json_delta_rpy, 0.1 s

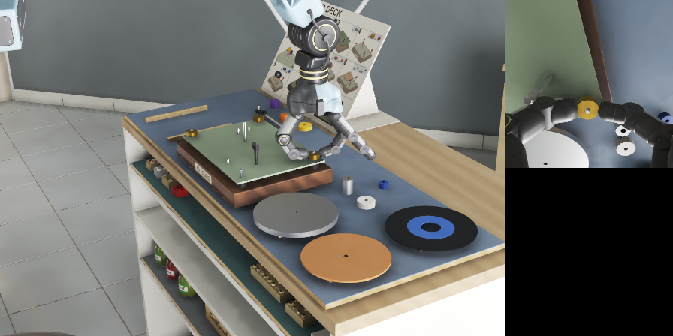R 749 -145 75, 0 0 -100, 100 -7 0, 22, tips 0 -25 157, 30 116 165, 0 20 159, -30 118 163. Base. Camera 290 -1661 795, 19 89 -42, 97 -22 -4

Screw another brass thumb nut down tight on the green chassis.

{"arm": {"rotation": {"roll": 0.0, "pitch": 0.0, "yaw": 10.7}, "grip": 0.15}}
